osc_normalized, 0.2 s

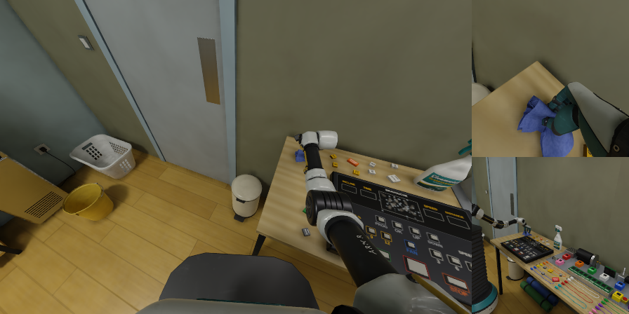R 674 -335 24, 1 0 -100, 98 -21 1, 7, tips 14 29 125, 21 51 126, 1 51 126, -13 48 122, -27 49 109. Base. Camera 77 1 649, 66 4 -75, 5 -100 0

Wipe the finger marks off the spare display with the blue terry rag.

[0.000, -0.006, 0.121, 0.000, 0.008, 0.000, 1.00, 0.000, 0.000, 0.000, 0.000, 0.000, 0.000, 0.000, 0.000, 0.000, 0.000, 0.000, 0.000, 0.000, 0.000, 0.000, 0.000, 0.000, 0.000]
